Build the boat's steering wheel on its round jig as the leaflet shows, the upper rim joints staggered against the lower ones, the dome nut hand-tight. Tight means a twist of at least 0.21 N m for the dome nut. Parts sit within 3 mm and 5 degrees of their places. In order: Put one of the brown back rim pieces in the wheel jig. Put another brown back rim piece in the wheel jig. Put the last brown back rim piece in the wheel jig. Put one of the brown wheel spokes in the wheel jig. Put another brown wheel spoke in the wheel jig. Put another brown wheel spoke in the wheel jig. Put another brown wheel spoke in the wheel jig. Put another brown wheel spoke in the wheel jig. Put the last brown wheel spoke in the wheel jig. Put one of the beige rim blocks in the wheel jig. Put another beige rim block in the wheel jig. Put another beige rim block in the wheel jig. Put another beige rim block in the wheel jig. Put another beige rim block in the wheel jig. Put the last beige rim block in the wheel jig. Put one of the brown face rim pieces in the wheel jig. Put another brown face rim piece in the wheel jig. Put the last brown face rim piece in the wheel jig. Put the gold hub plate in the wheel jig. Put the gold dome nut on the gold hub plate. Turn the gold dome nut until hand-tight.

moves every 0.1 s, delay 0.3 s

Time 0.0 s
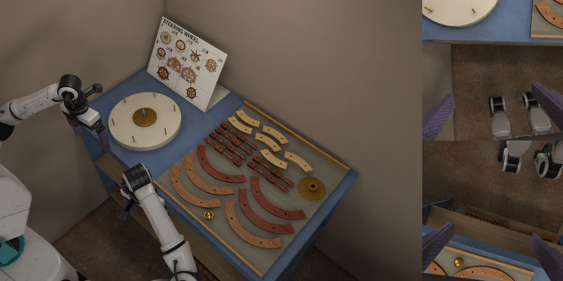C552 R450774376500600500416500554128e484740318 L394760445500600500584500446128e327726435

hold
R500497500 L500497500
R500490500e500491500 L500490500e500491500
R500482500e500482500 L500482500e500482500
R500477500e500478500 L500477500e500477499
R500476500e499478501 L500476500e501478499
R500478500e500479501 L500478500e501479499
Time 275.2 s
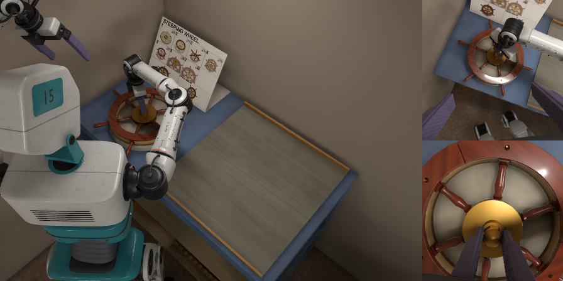C552 R422808526500600500512500401030e470733469 L383700487525593527595481475128e313683441

R501500501500521500500
R501500500500506500500
hold
hold
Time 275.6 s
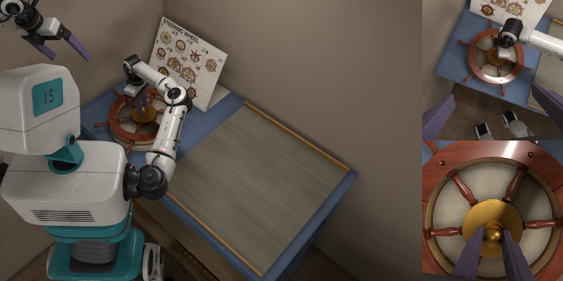C552 R422808526500600500448500415030e470731469 L383700487525593527595481475128e313684441

R501500501500499499514
R501500501500499499512
hold
R501500500500500500500
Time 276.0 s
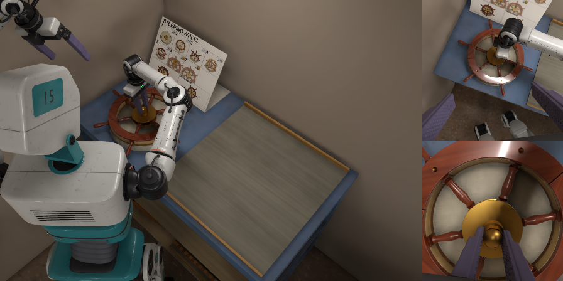C552 R422808526500600500446500416030e470731469 L383700487525593527595481475128e313684441

hold
hold
R499500500500489500500
R499500500500469500500
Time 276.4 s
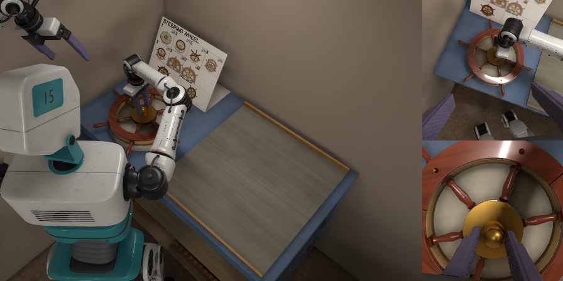C552 R422808526500600500446500416042e470731469 L383700487525593527595481475128e313684441

R500500500500454500500
R500500500500449500500
R500500500500448500500
R500500500500448500500
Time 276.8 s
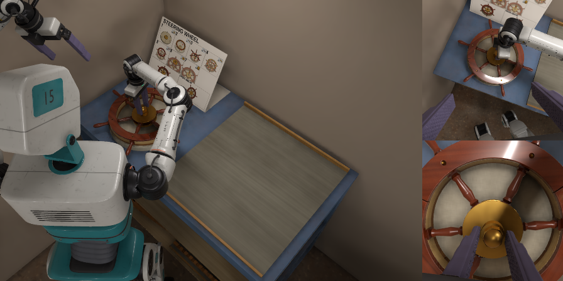C552 R422808527500600500474500403042e470732469 L383700487525593527595481475128e313684441

R500500500500449500500
R500500500500449500500
R500500500500448500500
R500501500500448500500
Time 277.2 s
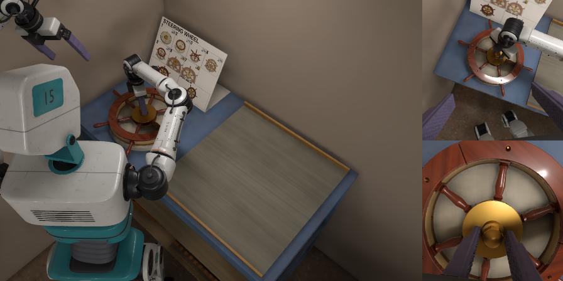C552 R422808526500600500550500413042e470734469 L383700487525593527595481475128e313684441

R500500500500448500500
R500500500500448500500
R500500500500449500500
R500500500500449500500
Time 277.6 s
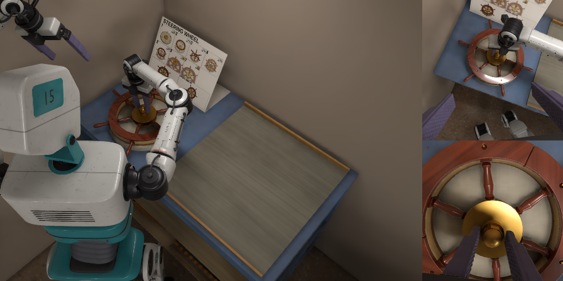C552 R422808526500600500597500474042e471735469 L383700487525593527595481475128e313684441

R500500500500448500500
R500500500500448500500
R500500500500448500500
R500500500499448500500
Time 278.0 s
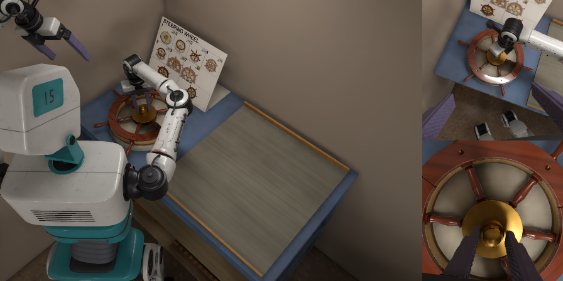C552 R422807526500600500587500550042e471736469 L383700487525593527595481475128e313684441

R500500500499449500500e498497500
R500500500500449500500
R500500500500448500500
R500501500500448500500
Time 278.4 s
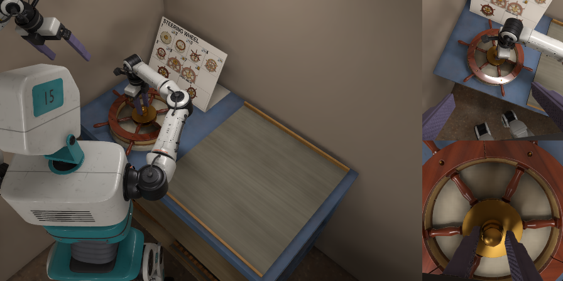C552 R422808526500600500526500597042e471736469 L383700487525593527595481475128e313684441

R500500500500448500500
R500500500500449500500
R500500500500459500500
R500500500500479500500
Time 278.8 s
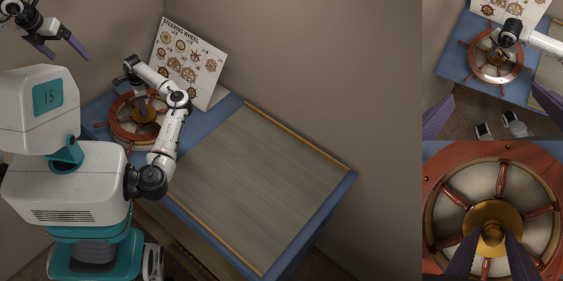C552 R422808526500600500450500587042e471737469 L383700487525593527595481475128e313684441

R500500500500494500500
hold
R500500500500500500460
R500500500500500500460
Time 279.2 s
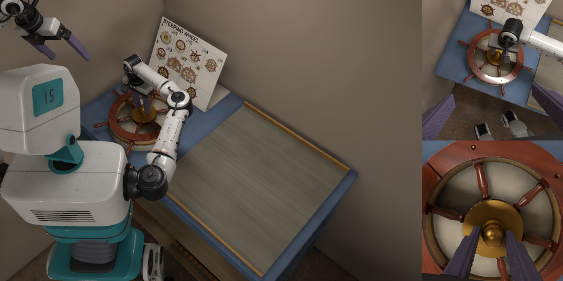C552 R422808526500600500416500554042e471738469 L383700487525593527595481475128e313684441

R500500500500500500460
R500500500500500500468
hold
hold
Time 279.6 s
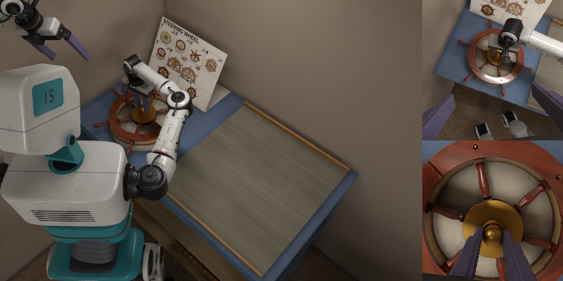C552 R422808527500600501415500553030e471738469 L383700487525593527595481475128e313684441

R500500500499510500500
R500500500499529500500
R500500500500543500500
R500500500500548499500
R500500500500548499500
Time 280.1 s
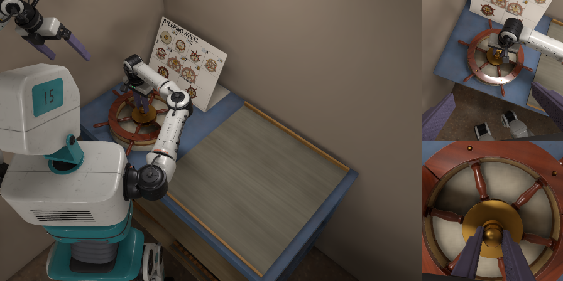C552 R422808526500600500428500569030e471738469 L383700487525593527595481475128e313684441

R500500500500548500500
R500500500500549500500
R500500500500549500500
R500500501500548500500
